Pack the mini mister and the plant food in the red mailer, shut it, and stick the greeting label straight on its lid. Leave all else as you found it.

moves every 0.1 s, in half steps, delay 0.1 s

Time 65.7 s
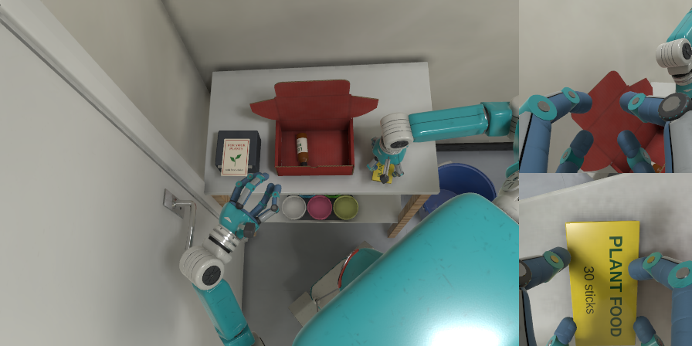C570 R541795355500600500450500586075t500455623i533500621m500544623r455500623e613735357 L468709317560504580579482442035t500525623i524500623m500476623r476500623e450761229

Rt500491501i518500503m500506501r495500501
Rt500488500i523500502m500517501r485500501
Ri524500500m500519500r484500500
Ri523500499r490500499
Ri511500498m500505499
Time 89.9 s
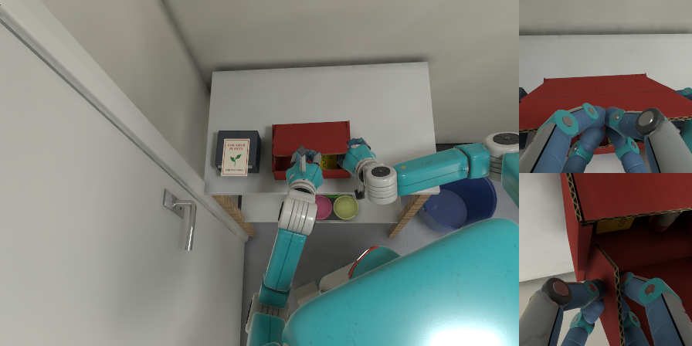C570 R513773359470565569438431538006t500491622i511500622m500511623r489500622e600743338 L489743345512555583571437532004t500506622i506500623m500489620r491500624e461762252

Rt500490501i509500500m500509500r491500501
Rt500488501i509500501m500510500 Li473501478m501521486r532501473
Rt500488501m500508500r493500501
Rt500493501 Li474501478m501521486r532501473
Rt500499500i502500500 Li474501478m501521486r532501473
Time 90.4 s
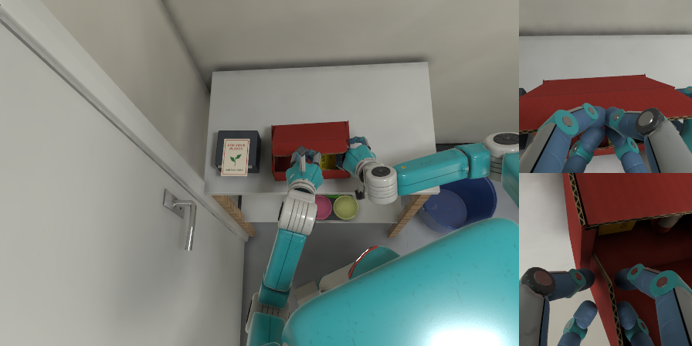C570 R513773359469566569438431538028t500479623i519500623m500520623r481500623e600743338 L489742345512555583571437532003t500506622i506500623m500490620r491500623e461762252

Rt500502500 Li474501478m501520486r532501473
Rt500502500i501500500r499500500 Lt501479484i473501478m501520486r532501473
R502498488t500499500i503500500m500502500r497500500 Li473502478m501520486r532501473
R504498465 Li474502478m502520486r532501473
R505494441 Li474502479m502520487r533502473
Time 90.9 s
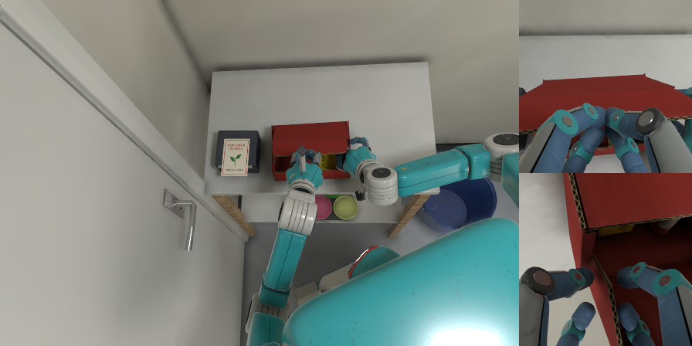C570 R513773357469566569438431538032t500477623i522500623m500522623r478500623e600743337 L489743345512555583571437532003t500506622i506500623m500490620r491500623e461762252

R503484425e482518482 Li474502479m502520487r533502473
R518476437497504504500t500497500i503500500m500503500r497500500e498512486 Li474502479m502520487r533502473
R549474474488510514500i503500500e543506491 Li474502479m502520487r532502473
R571474507480516519500e578498492 Li474502479m502520487r533502473
R577472523478518521500e588492491 Li474502479m502520487r533502473
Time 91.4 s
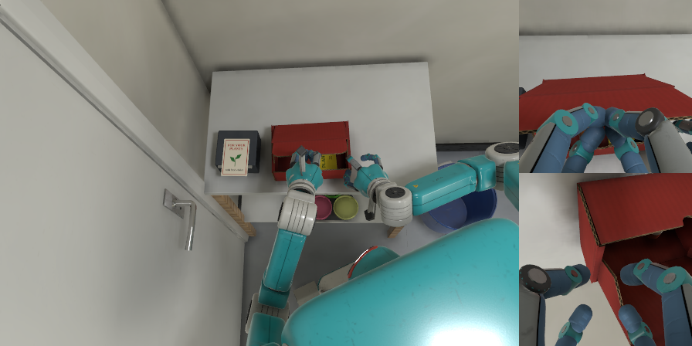C570 R521769344468568566445430545038t500474623i526500623m500525623r474500623e602747333 L489743345512555583571437532003t500506622i506500623m500490620r491500623e461762252

R562468533477518523500e580484494 Lt501479484i474502479m502520487r533502472
R544466545477520523500e559480501 Lt501479484i474502479m502520487r533502472
R526460559476520521500 Lt501479484i474502479m502520487r533502472
R509456569476520519500 Lt501479484i474502479m502520487r533502472
R499454575476522519500 Lt501479484i474502479m502520487r533502472
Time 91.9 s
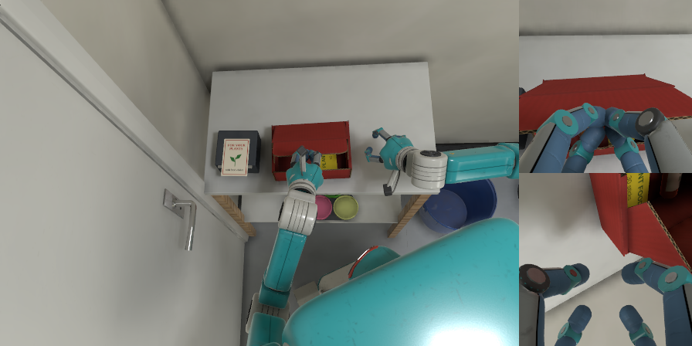C570 R533760357465575556469434569039t500474623i526500623m500526623r474500623e620743333 L489743345512555583571437532003t500506622i506500623m500490620r491500623e461762252

R495454577478522519500 Lt501479484i474502479m503520487r533502472
R491458574476520519500 Lt501479484i474502480m503520487r533502472
R484466568476520517500 Lt501479484i474503480m503520487r533502472
R475480560476522517500 Lt501479484i474503480m503520487r533502472
R466496549476522515500 Lt501479484i474503479m503520487r533502472
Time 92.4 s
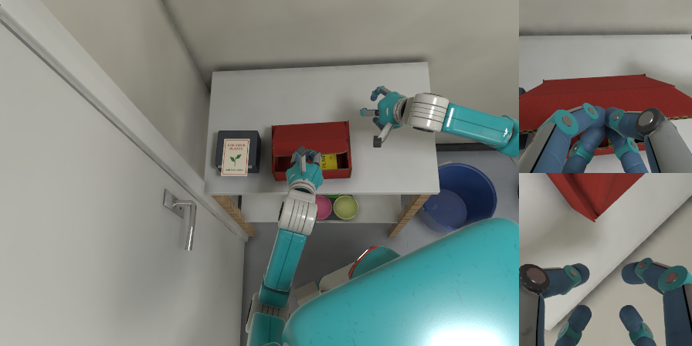C570 R530750377462581545495449586039t500474623i526500623m500526623r474500623e615738339 L489743345512555583571437532003t500506622i506500623m500490620r491500623e461762252

R457514540477522513500 Lt501479484i474503479m503519487r533502472
R445530531477524513500 Lt501479484i474503479m503519487r533502472
R440542522475524513500 Lt501479484i474503480m503519488r533502472
R435548516475524511500 Lt501479484i474503480m503519488r533502472
R433550514475524511500 Lt501478484i474503480m503519488r533502472
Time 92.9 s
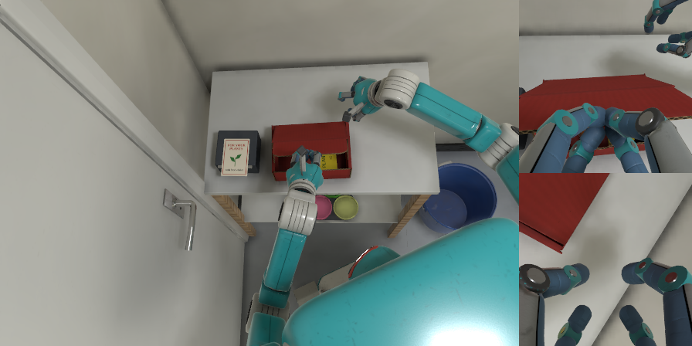C570 R516758386461586534520472594039t500474623i526500623m500526623r474500623e599740341 L489743345512555583571437532003t500506622i506500623m500490620r491500623e461762252

R431552515475524511500 Lt501478484i474503480m503519488r533502472
R431552515475524511500 Lt501478484i474503480m503519488r533503472
R431554515475524511500 Lt501478484i474503480m503519488r533503472
R433552514477524511500 L500502496510502499500t501478484i474503480m503519488r533503472
R434552516475524511500 L501512490526504497500t501478484i474503480m503519488r533503472e506524435
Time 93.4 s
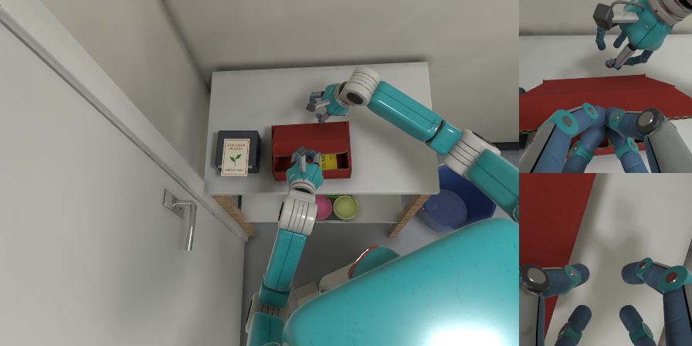C570 R499772390459588523541495591039t500474623i526500623m500526623r474500623e579740338 L489743345512555583571437532003t500506622i506500623m500490620r491500623e461762252

R450542504481518508500 L500520484536504498500t501478483i474503480m503519488r533503472e514530405
R476524487493510505500 L500522484540502497500t501478483i475503481m503518488r533503472
R498508484 L502522488540502499500t501478483i476503481m504518488r533503471
L503524490540502499500t501478483i476503481m504518488r533503471
Rr497500500 L501526492540500499500t501478483i475503481m504518489r533503472
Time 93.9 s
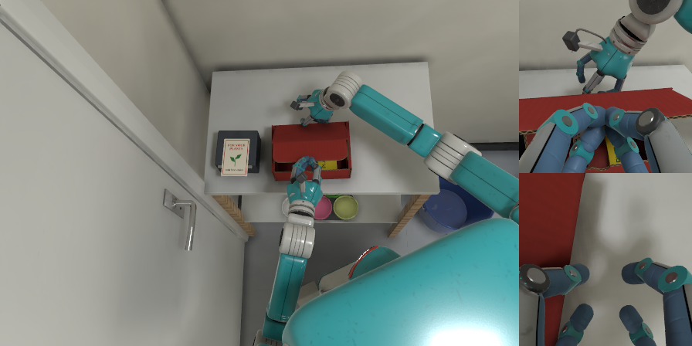C570 R489781390456588517552510585039t500474623i526500623m500526623r476500622e568737336 L489747341514525596570429508003t500507622i507500623m500490620r491500623e462768231

Rr496500501 L501528494540500499500t501478483i475503481m504518489r533503472
R501502494r495500501 L502528498540500499500t501478483i475503481m504518489r533503472
Rr494500501 L502526500540500499500t501478483i475503481m504518489r533503472
Rr494500501 L502520500530502498500t501478483i475503481m504517489r533503472
R501502494r494500501 L502510500516502500500t501478483i475504481m504517489r533503472
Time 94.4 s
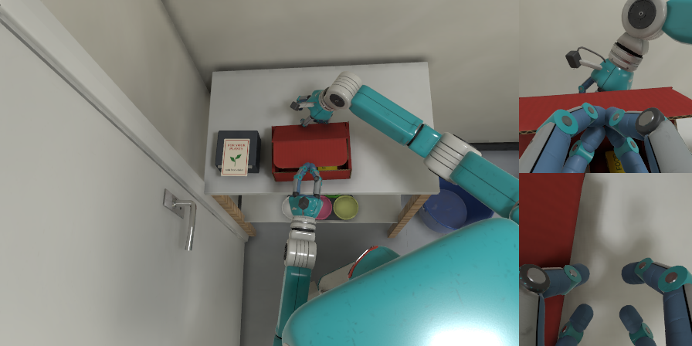C570 R488781390456588517552510585039t500474623i526500623m500526623r476500622e569737336 L489754340514490598570431483003t500506622i507500623m500490620r491500623e468768217

Rr494500501 Lt501478483i475504481m504517489r533503472
Rr494500501 Lt501478483i475504481m504517489r532503472
Rr494500501 Lt501478483i475504481m504517490r532503472
Rr493500502 L500502502508500499500t502478483i475504481m504517490r532503472
L500514504522500499500t502478483i475504481m504517490r532503472
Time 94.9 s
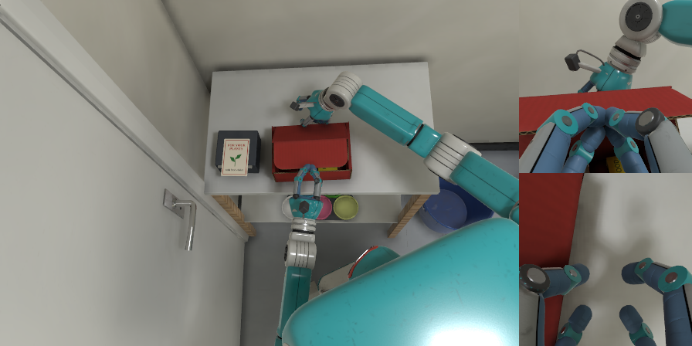C570 R488781390456588517552510585039t500474623i526500623m500526623r474500623e568737336 L489755340514485598570432479003t500506622i507500623m500490620r491500623e469768217

L501522506530500498500t502478483i475504482m504517490r532503472
L501524506530502498500t502478483i475504481m504517490r532503472
L501522508528502501500t501488492i486502491m502509495r519502488
L501522510524500501500t500501500i499500500m500499500r500500501e521498536
L501522512516500500500t500502500i501500500m500498500r498500500
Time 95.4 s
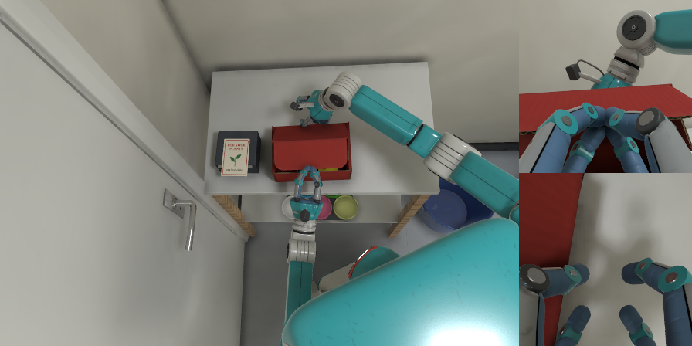C570 R488781390456588517552510585039t500474623i526500623m500526623r472500624e568737336 L489760341515461591570439463003t500507622i507500623m500490620r491500623e474768221

Rr496500500 L501520512t500503500i503500500m500497500r497500500
L499518510494500499500t500503500i503500499m500496500r496500499
L499518510484500500500t500509500i510500499m500490501r491500499
L501516506478500501500t500519500i520500499m500481502r483500499
Rr496500500 L500510504478500501500t500524499i527500499m500479503r481500500
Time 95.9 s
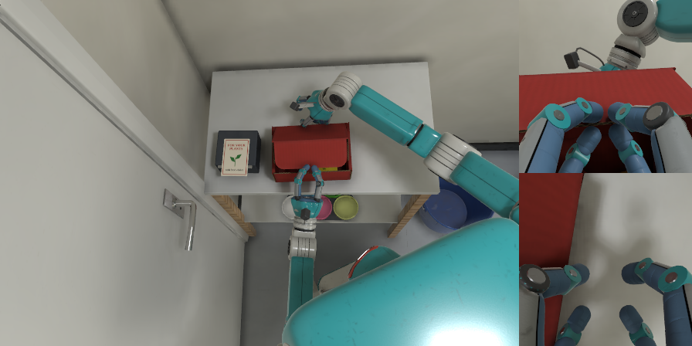C570 R488781390456588517552510585039t500474623i526500623m500526623r473500623e568737336 L489766344515463592570438464018t500515623i514500623m500483621r485500623e476768225

L500506504480500500500t500517500i524500498m500485502
L499506504480500500500t500506500i518500497m500494501
Rr497500501 L499504504480500500500i510500498m500500501r497500500
L500502504480500500500t500494499i493500500m500510498r511500497
L501500506480500500500t500485496i475500497m500521493r523500492
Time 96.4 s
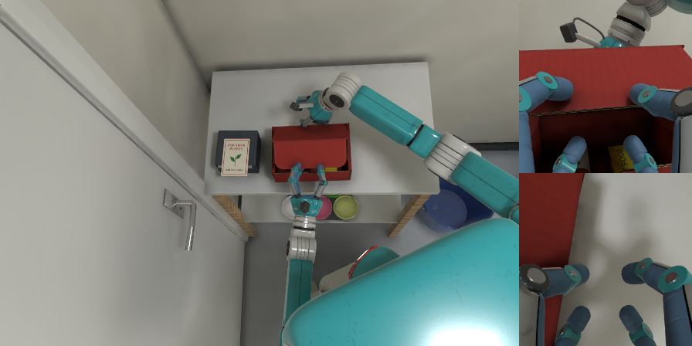C570 R488781390456588517552510585039t500474623i526500623m500526623r472500623e568737336 L489769345515482597570432477053t500534623i542500620m500467623r469500623e473768222

Rr498500501 L501500506480500500500t500480493i467500492m500527488r529500487
L501502506480498500500t500489496i479500495m500514494r515500494
L501502506480498500500t500510503i506500503m500484505r481500506
L503500506480498500500i516500507
Rr499500500 L501498506480498500500t500512504i519500507
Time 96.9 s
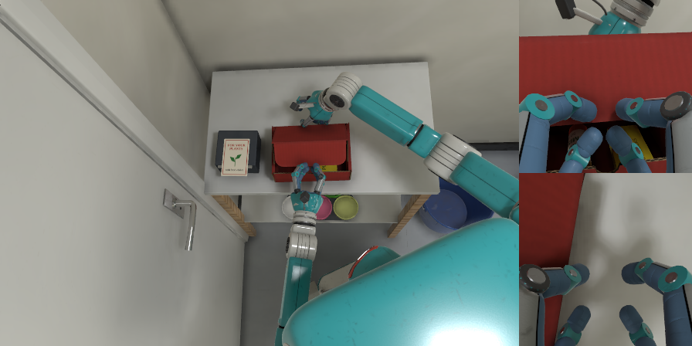C570 R488781389456588517552510585039t500474623i526500623m500526623r473500624e568737336 L489770347514501599570430491029t500524620i522500619m500482619r484500619e470768222

L501498506480498500500i514500504
L500498504480496500500i510500503m500497501
L500496504480496500500i506500501e494500515
R502500498500500500500 L500496504480496500500i502500500
L499496506480496500500i499500500
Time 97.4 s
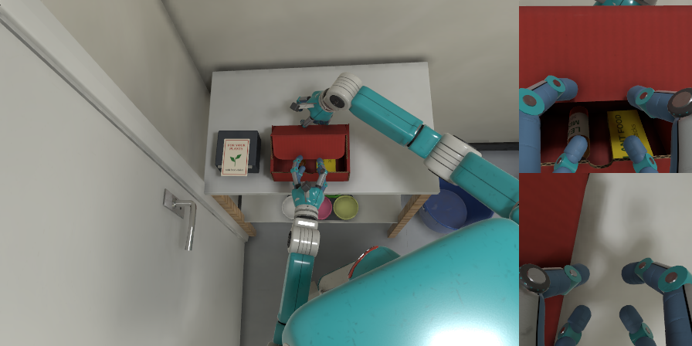C570 R488781389456588517552510585039t500474623i526500623m500526623r473500623e569738336 L489770348511519598571430506050t500532623i539500625m500468623r469500623e469768225

L501496506480496500500i498500500
L500496504480498500500i496500500
L500496504480498502500i495500499
L500494504480496502500i494500499
L502492504480496500500i494500499
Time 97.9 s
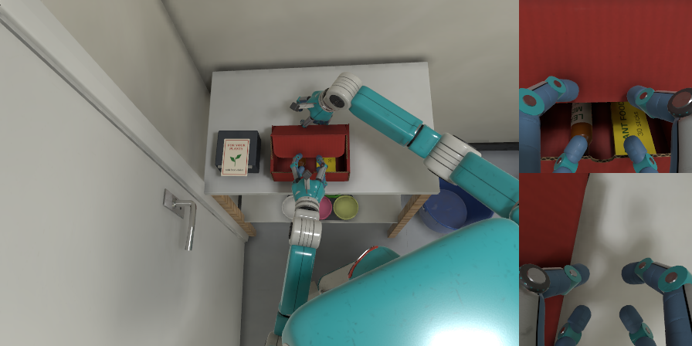C570 R488781389456588517552510585039t500474623i526500623m500526623r473500623e568738336 L489770349507537593571433522050t500532623i537500624m500468623r468500623e469768230

Rt500499501 L502492504480498500500i494500499
L502492504480498502500i494500499e502494532
L502492504480498502500e502492532
L502492504480498502500e506492533
Rr499500500 L502492504480496502500
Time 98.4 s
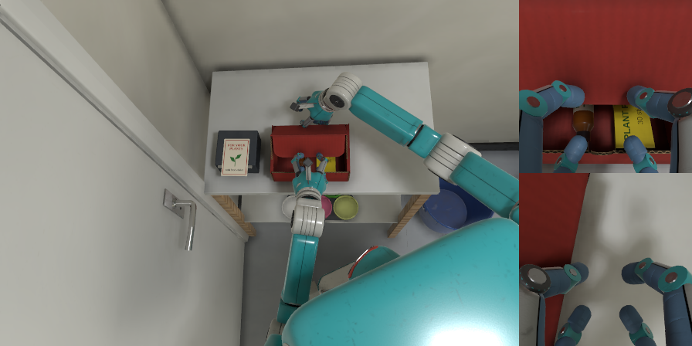C570 R488781389456588517552510585040t500473624i526500623m500526623r473500623e569737336 L489769349504554584571440536050t500532623i531500623m500468623r468500623e472767238

L500492502480496502500
L500492502484498502500i501500500
Rt500501499 Lt500501501i502500500
hold
hold
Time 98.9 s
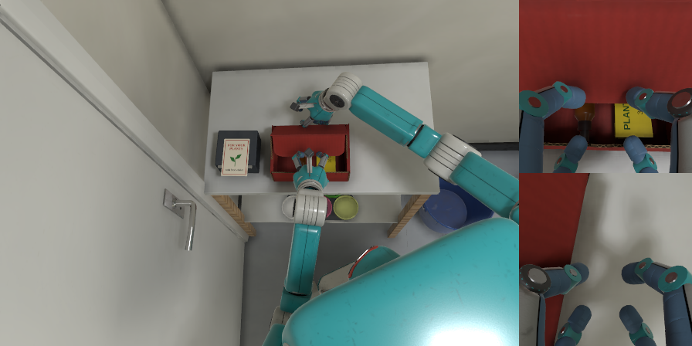C570 R488781389456588517552510585039t500473623i526500623m500526623r473500623e568737336 L489768349502564576571446544049t500531623i531500623m500468623r468500623e474765245

R499500506500502500500 L496476502500502502500t500501501
R497494508500506500500t500499500 L494456501500504502500
R496464499 L496466500
R496430480r501500500e511496509 L498484498
R489426457 Lt500501500
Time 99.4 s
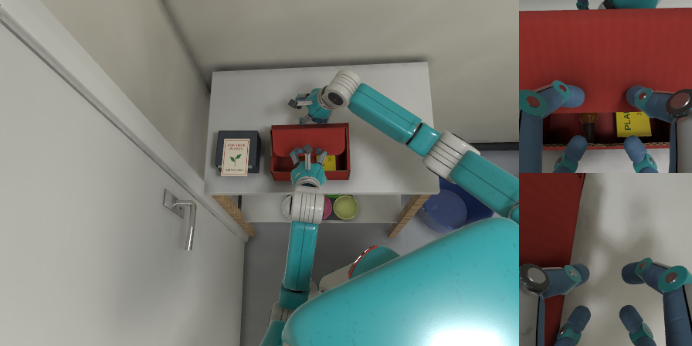C570 R488776389456588517555511583039t500473623i526500623m500526623r473500623e568737337 L488762349503564576572446543050t500532624i531500623m500468623r468500623e474764247

R478440438 L500500498
R481450430 L500506496
R489458431r499500500 L499512492498500500500e493504491
R497480446 L501520488496500500500e492504487
R498504466r495500500 L501528488496500499500e496504482
